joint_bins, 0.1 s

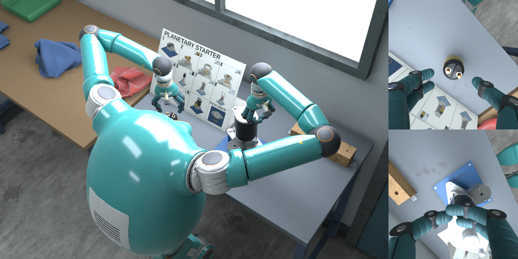R joints 94 65 -61 120 101 -95 -74, 389 -158 221, 0 1 -100, -87 50 0, 0, tips 0 -9 130, 12 -2 127, -12 11 132. L joints 84 78 -73 141 -92 81 -147, 308 210 121, 1 0 -100, -65 76 0, 62, tips 0 40 146, 12 -39 147, -12 -39 147. Torso joints 467. Base. Camera -500 -706 1465, 45 44 -78, 63 -77 -8

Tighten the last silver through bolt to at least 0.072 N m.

129 126 127 126 129 126 141 0 128 128 128 128 128 128 128 128 128 128 128 128 128 128 128 128 126 128 128 128 128 128 128 128 128 128 128 128 128 128
